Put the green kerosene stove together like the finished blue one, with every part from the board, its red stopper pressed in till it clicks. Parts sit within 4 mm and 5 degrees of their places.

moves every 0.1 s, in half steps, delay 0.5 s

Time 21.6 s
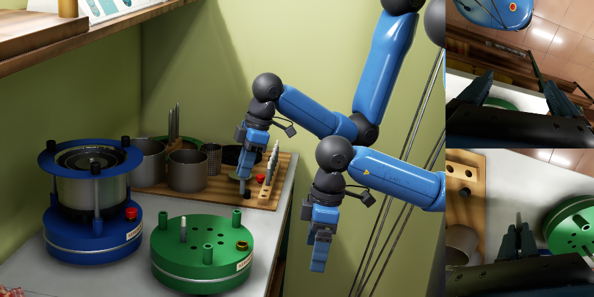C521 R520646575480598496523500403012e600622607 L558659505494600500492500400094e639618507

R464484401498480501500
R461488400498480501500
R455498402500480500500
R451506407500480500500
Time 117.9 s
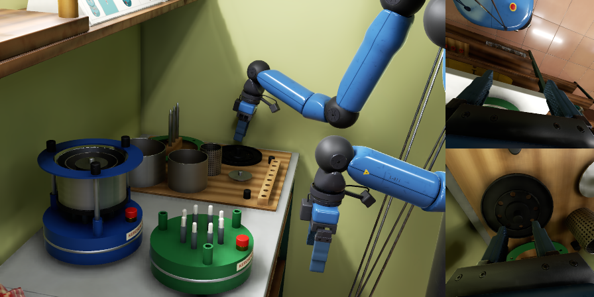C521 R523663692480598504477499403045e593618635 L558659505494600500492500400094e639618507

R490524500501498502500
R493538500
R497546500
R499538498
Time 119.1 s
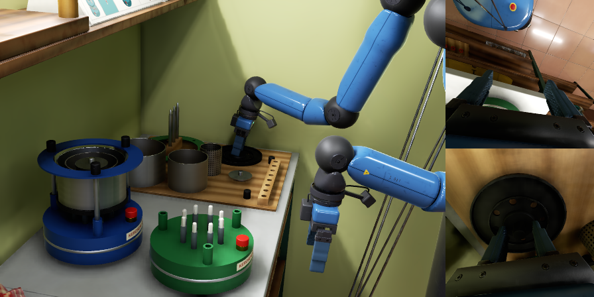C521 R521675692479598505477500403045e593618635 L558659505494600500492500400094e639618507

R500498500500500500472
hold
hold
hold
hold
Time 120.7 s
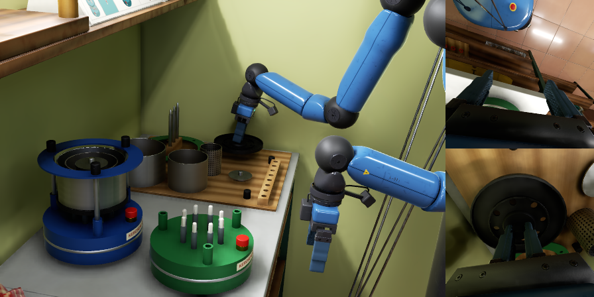C521 R521659689479598505478500403021e592618634 L558659505494600500492500400094e639618507

R483492392500488500500
R483498392499488498500
R483500392497488500500
R480500392498488501500
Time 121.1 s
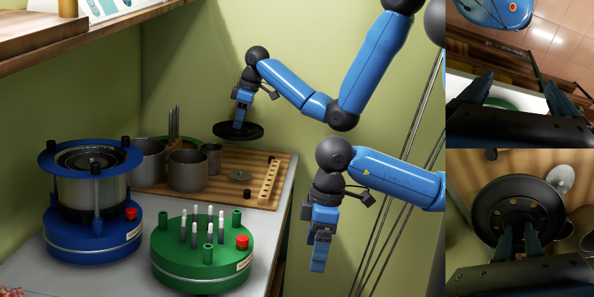C521 R519647675479598504483501401021e593619630 L558659505494600500492500400094e639618507

R478498393500488500500
R478498393500488500500
R478498393498488501500
R478496393498488501500
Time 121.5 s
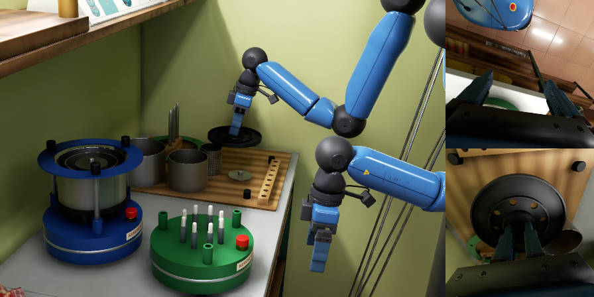C521 R516645651479598502491501400021e595621622 L558659505494600500492500400094e639618507

R478492393498488501500
R479488395498488501500
R479488395499488498500
R478486393499488498500
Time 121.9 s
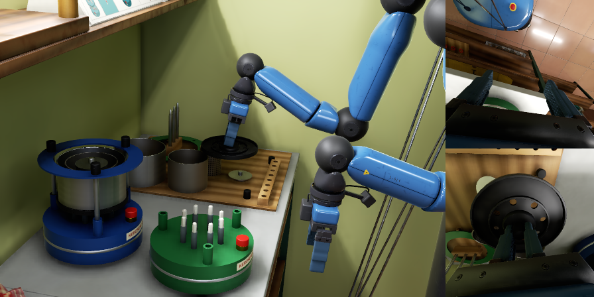C521 R512645628479598501500501400021e595621617 L558659505494600500492500400094e639618507

R479484395498488501500
R482482395498488501500
R482480395500488500500
R482480395500488500500
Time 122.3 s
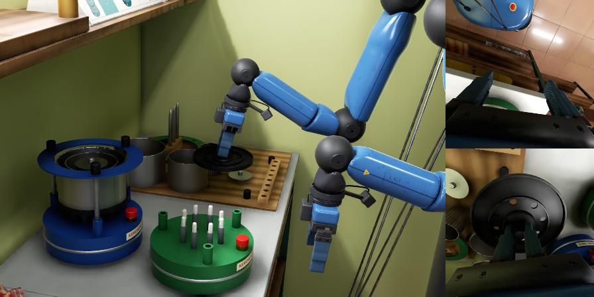C521 R507644604479598498509500400021e592620611 L558659505494600500492500400094e639618507

R484480394498488501500
R487480394498488501500
R487482394500490500500
R489484395499490498500
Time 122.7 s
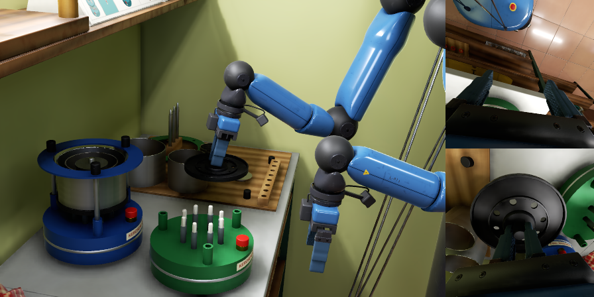C521 R502640578480598496519500402021e582616601 L558659505494600500492500400094e639618507

R491490394497488500500
R493498397498490501500
R496510415498492501500
R498520435498494501500
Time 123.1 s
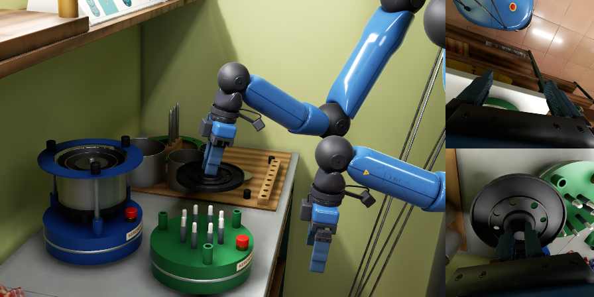C521 R499637557480598495527500404021e576612593 L558659505494600500492500400094e639618507

R500526466
R501524487500498500500
R502514499
hold
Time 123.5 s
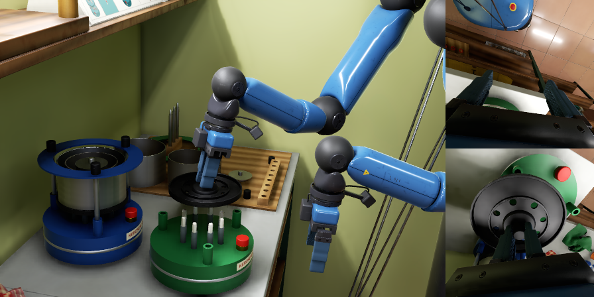C521 R497635534481598493534500406021e570604581 L558659505494600500492500400094e639618507

R501500502
hold
hold
R498502501
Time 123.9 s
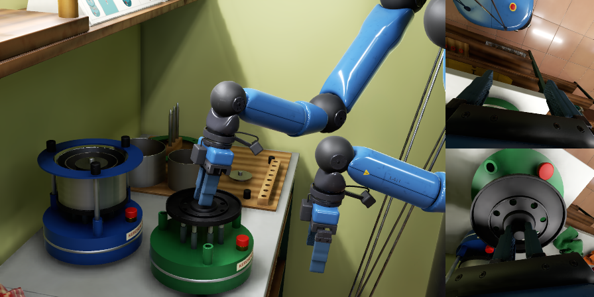C521 R497641525481598492537500407021e570602577 L558659505494600500492500400094e639618507

R498504501500498503500
R498506501
R500508500
R500510500
R500510500
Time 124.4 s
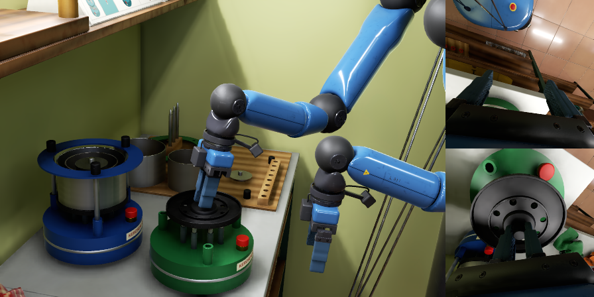C521 R497641525481598492537500407021e570602577 L558659505494600500492500400094e639618507

R500510500
R500508500
R500508500
R501508502
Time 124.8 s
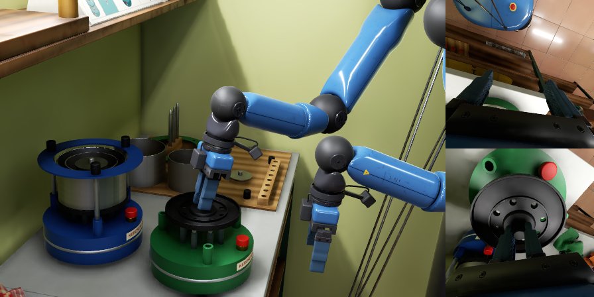C521 R497643525480598492538500407021e570602578 L558659505494600500492500400094e639618507

R503510500
R502510499
R500510500
R500508500
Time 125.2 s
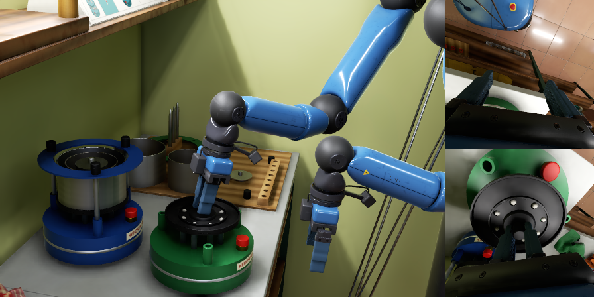C521 R496645525480598492538500407021e570603578 L558659505494600500492500400094e639618507

hold
hold
R500502500500500500513
hold
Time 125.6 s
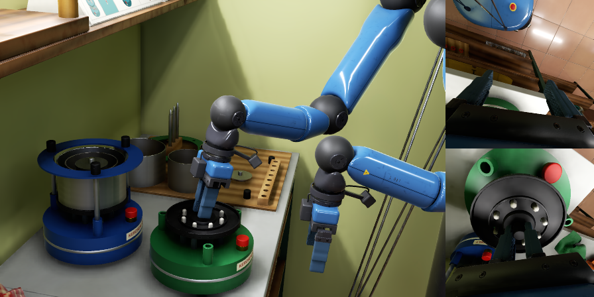C521 R497648525480598492538500407021e571603578 L558659505494600500492500400094e639618507

hold
hold
hold
hold
hold
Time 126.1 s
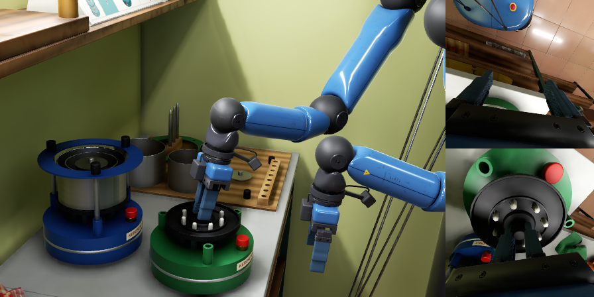C521 R497649525480598492538500408021e571603578 L558659505494600500492500400094e639618507

hold
R500482500
R500464500
R500454500
R499454508
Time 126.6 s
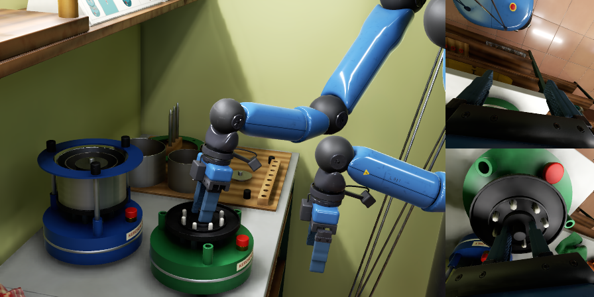C521 R497649525480598492538500408034e571603578 L558659505494600500492500400094e639618507

R490458544500504500500
R482466582500506500500
R478476601500506500500
R476480605500508500500
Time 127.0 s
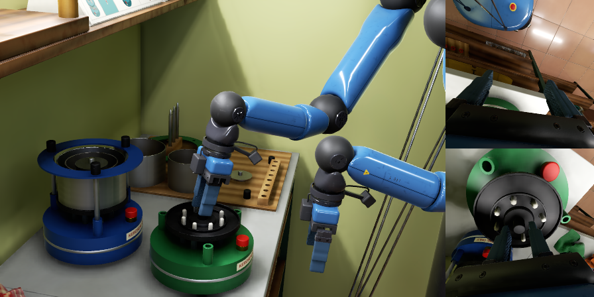C521 R497644525480598492538500407034e570603578 L558659505494600500492500400094e639618507

R477486607502510499500
R478488604502508499500
R478490604501508502500
R479490605501510502494
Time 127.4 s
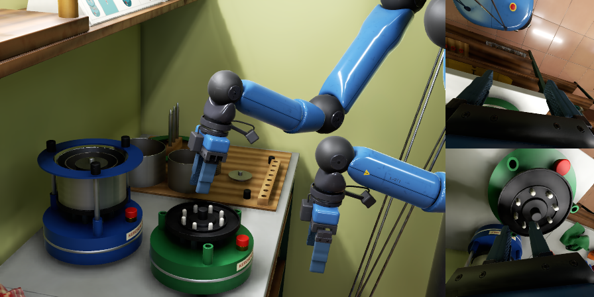C521 R494635537479598492535500406034e569604582 L558659505494600500492500400094e639618507

R482490606501510502500
R482492606500510503500
R482492606500512503500
R482490606500512503500
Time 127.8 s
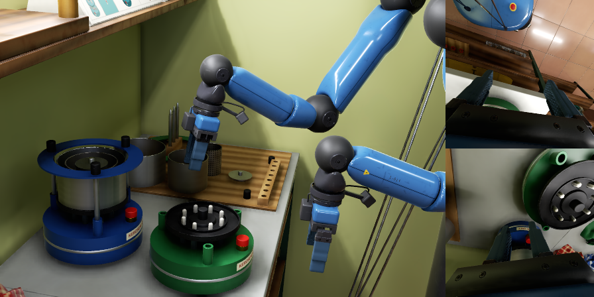C521 R489632560479598493529500404034e568607592 L558659505494600500492500400094e639618507

R485488606500512503500
R487488607501514504500
R489486606502516506500
R490484607500516507500
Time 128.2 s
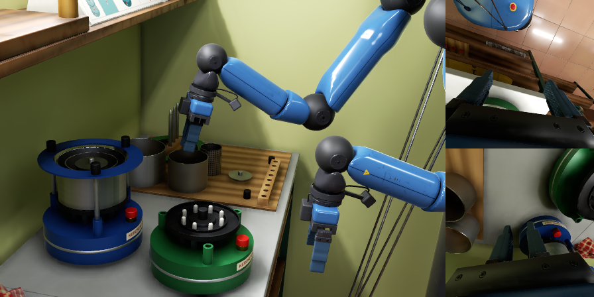C521 R484630583477597495522500402028e568609601 L558659505494600500492500400094e639618507

R490486607499516508500
R490490607500516507500
R486498608500516507500
R482504606500514507500
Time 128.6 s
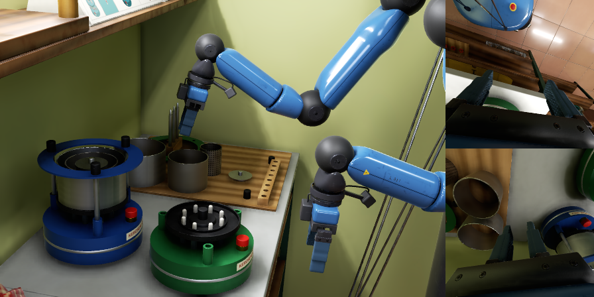C521 R481628607474596497512500401028e567609611 L558659505494600500492500400094e639618507

R479508605502512506500
R478512604502512506500
R475514603501510504500
R475516603501510502500
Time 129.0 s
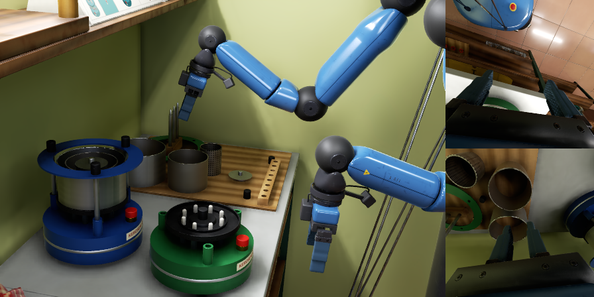C521 R479625631468595500500500400028e566609620 L558659505494600500492500400094e639618507

R474518602501510502500
R473520600501508502500
R474520594501506502500
R477520582501506502500
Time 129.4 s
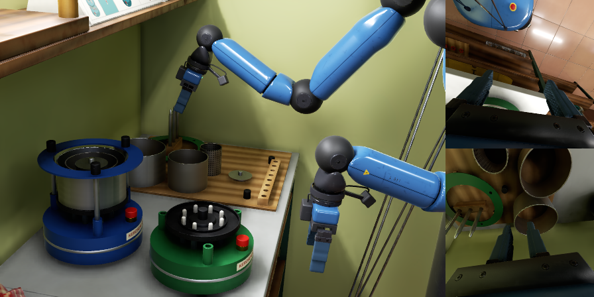C521 R474628654464593503491499400028e565606629 L558659505494600500492500400094e639618507

R484516558
R490510534501502502500
R495504513
hold
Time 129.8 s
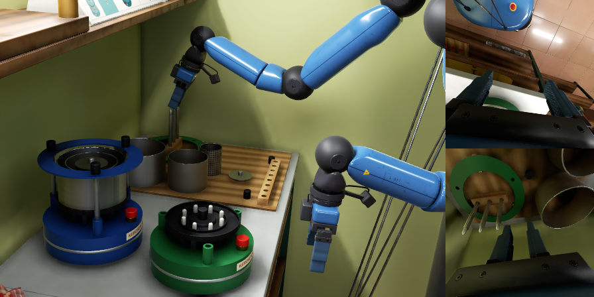C521 R468632676464593505484499401028e560599639 L558659505494600500492500400094e639618507

hold
hold
hold
R500500497
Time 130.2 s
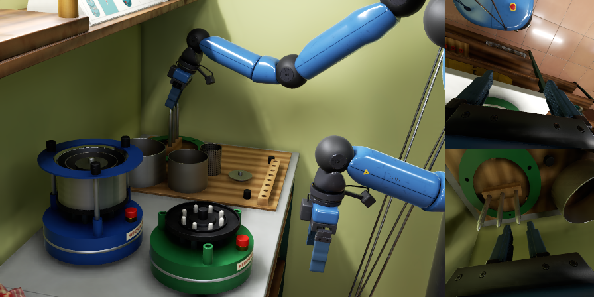C521 R465635688463593506482499402028e556593646 L558659505494600500492500400094e639618507

hold
hold
R500500500
hold
R500502500
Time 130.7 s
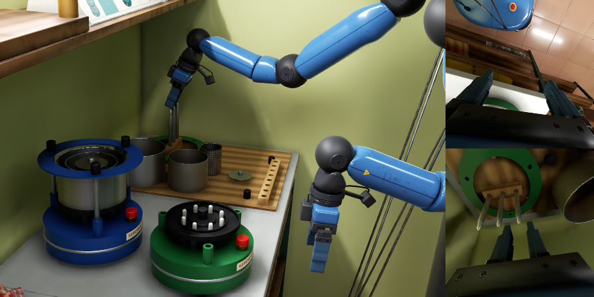C521 R465635688463593507482500402028e556593646 L558659505494600500492500400094e639618507

R498514501
R498530501
R498542501
R500550500
R502542499
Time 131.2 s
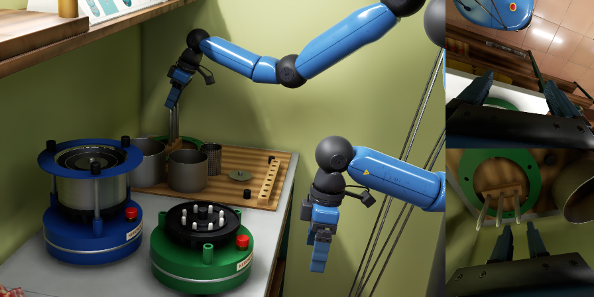C521 R464636687463593507482500402028e556593646 L558659505494600500492500400094e639618507

R502528499
R500514500
hold
hold
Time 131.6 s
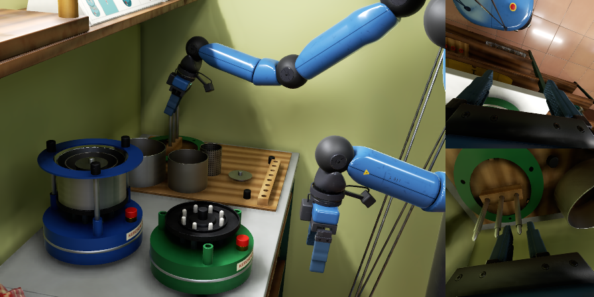C521 R464643687463593506482500402028e556593646 L558659505494600500492500400094e639618507

R500498500502500499472
hold
R500500500500500500500
hold
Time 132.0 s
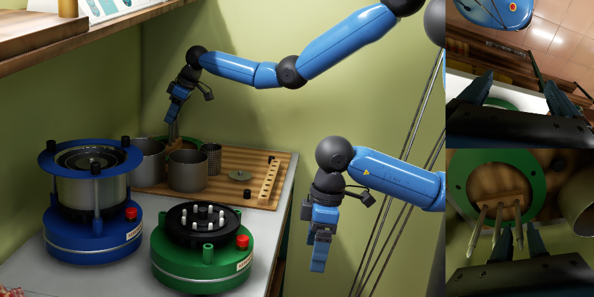C521 R464649687463593507482500402028e556593646 L558659505494600500492500400094e639618507

hold
hold
hold
hold
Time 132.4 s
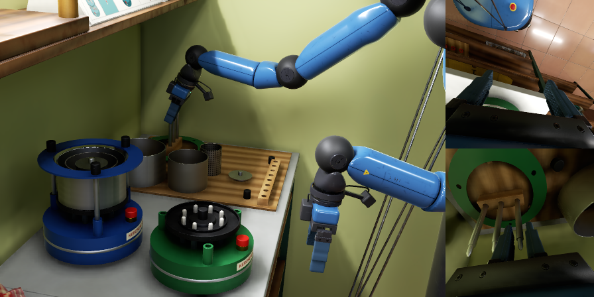C521 R464648687463593507482500402017e556593646 L558659505494600500492500400094e639618507

R502480499
R502460499
R500448500
R500446497
R506454481
R516464460
